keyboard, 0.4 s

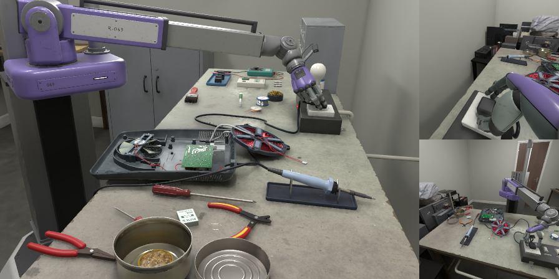R 375 360 1177, 56 82 -10, -17 0 -99, 46, tips 15 17 122, 24 78 123, 6 78 123, -8 30 73, -18 31 66. Camera 455, 0 39 92, 100 0 0

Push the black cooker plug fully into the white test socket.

> a5 r34 s1 l1 x2 ring 0 0 3
